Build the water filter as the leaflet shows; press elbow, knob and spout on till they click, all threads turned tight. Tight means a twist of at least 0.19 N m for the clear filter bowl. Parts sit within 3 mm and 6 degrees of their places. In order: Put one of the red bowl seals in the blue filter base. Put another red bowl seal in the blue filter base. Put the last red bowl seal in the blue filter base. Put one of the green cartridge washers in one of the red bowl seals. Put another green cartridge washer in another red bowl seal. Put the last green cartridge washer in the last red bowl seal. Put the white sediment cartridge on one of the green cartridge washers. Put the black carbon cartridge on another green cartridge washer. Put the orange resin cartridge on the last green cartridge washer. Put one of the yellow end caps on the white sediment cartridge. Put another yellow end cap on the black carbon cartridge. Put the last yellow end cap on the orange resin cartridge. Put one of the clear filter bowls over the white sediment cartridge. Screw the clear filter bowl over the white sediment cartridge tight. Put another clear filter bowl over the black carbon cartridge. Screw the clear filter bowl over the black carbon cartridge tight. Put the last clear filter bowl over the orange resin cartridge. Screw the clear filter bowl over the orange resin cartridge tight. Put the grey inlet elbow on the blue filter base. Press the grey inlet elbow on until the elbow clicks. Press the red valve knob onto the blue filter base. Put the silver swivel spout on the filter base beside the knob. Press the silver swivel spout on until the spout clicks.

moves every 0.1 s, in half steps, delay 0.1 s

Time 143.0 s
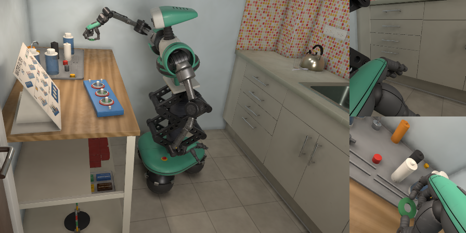C528 R373638759499600500404499473020t517522606i517570607m506544564r490541558l478541553e450618826 L580775642583555491460548422096t515512623i521394624m504394625r487393622l472396602e551685628

R590502415499476498500
R587500414499476498500
R581500408499476498500e475482480
R574500403499476498500e464476470
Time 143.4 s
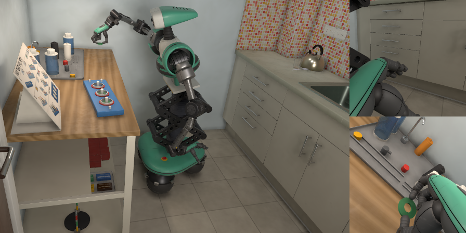C528 R391639742499600500409499458020t517522606i517570607m506544564r490541558l478541553e448618825 L580775642583555491459548422096t515512623i521394624m504394625r487393622l472396602e551685628

R566500396499474498500
R556502392499474498500
R545498388499474498500
R536498385499474498500e441474421
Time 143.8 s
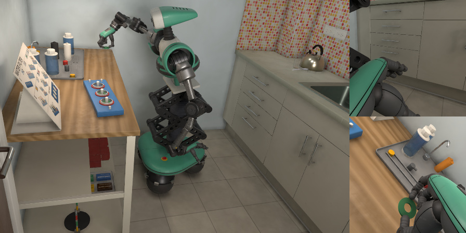C528 R404639722499600500418500443020t517522606i517570607m506544564r490541558l478541553e440613816 L580775642583555491459549423096t515512623i521394624m504394625r487393622l472396602e551685628

R525500382499472498500e446474413
R517500380498472501500
R510500379498474501500
R506500380498476501500
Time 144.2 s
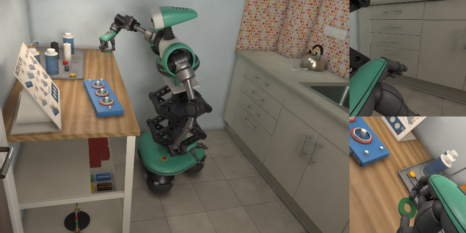C528 R409639699500600501430500429020t517522606i517570607m506544564r490541558l478541553e428608799 L579775642583555491459548422096t515512623i521394624m504394625r487393622l472396602e551685628

R501500380498476501500e470492393
R501500380498474501500e479492397
R501500380498474501500
R501498380498474501500
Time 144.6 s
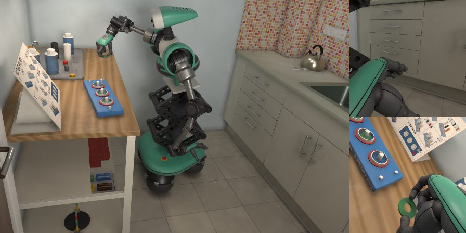C528 R410639675500600501443500418020t517522606i517570607m506544564r490541558l478541553e422607778 L579775642583555491459549423096t515512623i521394624m504394625r487393622l472396602e551685628

R501500380498476501500
R501500380498474501500
R501504380498474501500e518508386
R501514387498474501500e526510391
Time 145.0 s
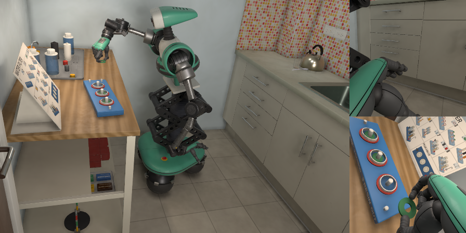C528 R410639654500600501456501410020t517522606i517570607m506544564r490541558l478541553e421608755 L580775642583555491459549423096t515512623i521394624m504394625r487393622l472396602e551685628

R500546410498482501500t501504499i500495499r500501499l500501499
R498578439498488501500e513530454
R496584472e502524483
R493568492e497516502
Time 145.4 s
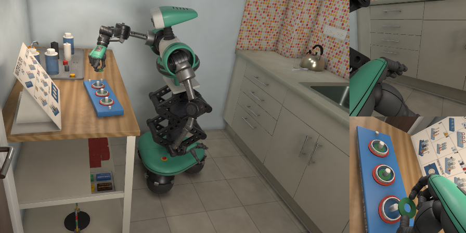C528 R411647632500600501472501404020t517522607i517570608m506544564r490542557l478541552e426612737 L580775642583555491459549423096t515512623i521394624m504394625r487393622l472396602e551685628

R497538502
hold
hold
hold
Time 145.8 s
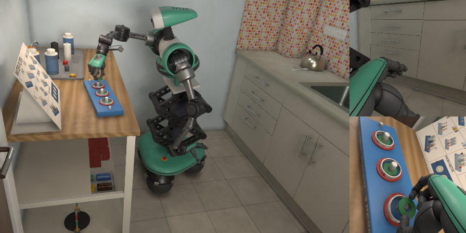C528 R410656631500600500472500404020t517522607i517570608m506544564r490542557l478542552e425614737 L579775642583555491459549423096t515512623i521394624m504394625r487393622l472396602e551685628

R497502495494500501500
R492506491491500500500
R493514492491500500500
R494520494493500499500
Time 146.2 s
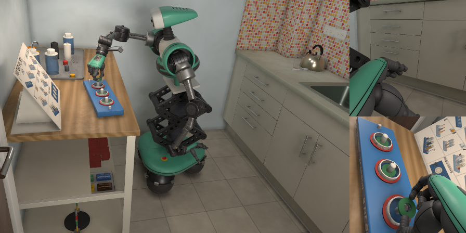C528 R410657629500600496472496404020t517522607i517570608m506544564r490542557l478542552e425615738 L580775642583555491459549423096t515512623i521394624m504394625r487393622l472396602e551685628

R498526497
R499528498
R500520500
hold
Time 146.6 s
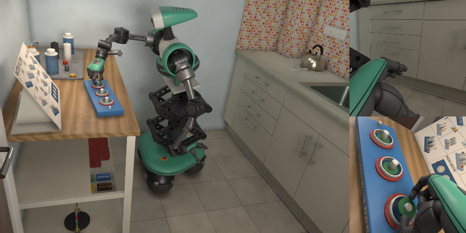C528 R409662629500600494472494404020t517522607i517570608m506544564r490542557l478542552e424618738 L579775642583555491459549423096t515512623i521394624m504394625r487393622l472396602e551685628

hold
hold
Rt500502499i500498499
Rt501500500i500499500
Rt500499500i500501500
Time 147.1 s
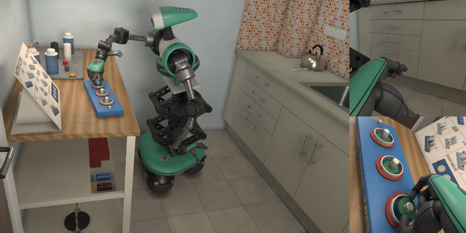C528 R409663629500600494472494404019t517523607i517570608m506544564r490542557l478542552e424619738 L580775642583555491459549423096t515512623i521394624m504394625r487393622l472396602e551685628

Rt500498500i500502500
Rt499497500i500504500m500500501
Rt499495500i499506500m500499505r500500502l501498504
Rm500500506r500497504l500499503
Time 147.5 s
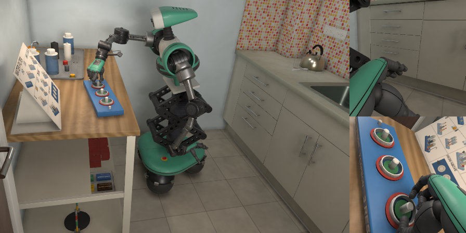C528 R409663629500600494472494404023t517520607i517573608m506544565r490542557l478542552e424619738 L580775642583555491459549423096t515512623i521394624m504394625r487393622l472396602e551685628

Rt499498500m500500506r500498506l501498505
Rm500500505r500500504l501499504
Rr500500504l501499504
R501484502m500500502l500500502
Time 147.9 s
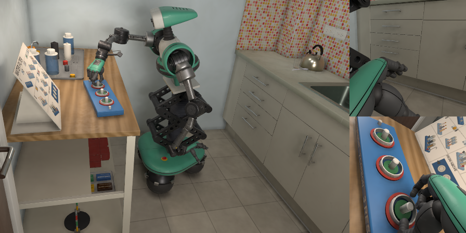C528 R409663629500600494472494404028t516517607i516577608m506544572r490540563l479539557e424619738 L580775642583555491459549423096t515512623i521394624m504394625r487393622l472396602e551685628

R501456502m500500501r500500502
R500448500m500500501
R500466500r500500501
hold
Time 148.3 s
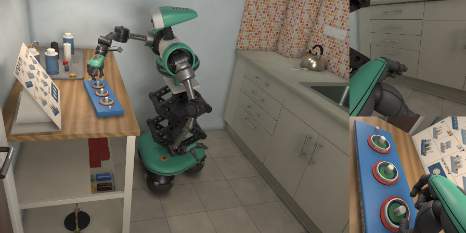C528 R409655629500600494472494404028t516517607i516577608m506544574r490540566l478539559e424616738 L580775642583555491459548422096t515512623i521394624m504394625r487393622l472396602e551685628

hold
hold
hold
Rt501498504i500503505m500500504
Rt502491512i501512514m499504522
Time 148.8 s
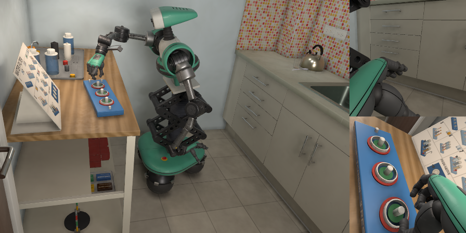C528 R409655629500600494472494404028t516517607i516577608m506544574r490540566l478539559e424616738 L579775642583555491459549423096t515512623i521394624m504394625r487393622l472396602e551685628

Rt501481516i503522516m498527543
Rt498475512i505523510m499552545
Rt499481505i505512503m500556528
Rt498489500i505506499m502536507
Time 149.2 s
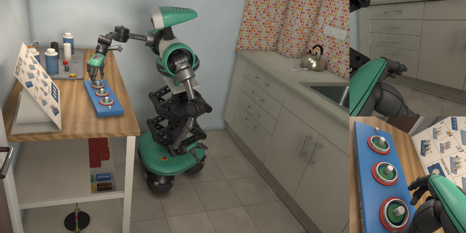C528 R409655629500600494472494404081t516495624i519603625m504579623r490540566l478539559e424616738 L580775642583555491459549423096t515512623i521394624m504394625r487393622l472396602e551685628

Rm502517499
Rm501507499
Ri501501500
R499498503t500502501i500493502m500495501
